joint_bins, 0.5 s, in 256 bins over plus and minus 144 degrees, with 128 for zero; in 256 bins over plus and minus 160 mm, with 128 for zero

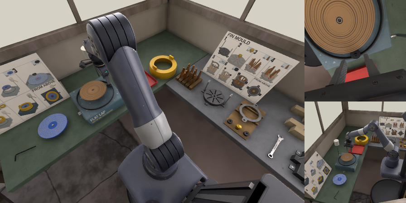R joints 5 44 71 0 63 -92, 593 -48 143, 4 0 -100, 100 -6 4, 43. Torso joints 499. Base. Camera -4 106 714, 43 -37 -82, -65 -76 0

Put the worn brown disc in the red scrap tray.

127 117 150 131 98 166 66 128 128 128 128
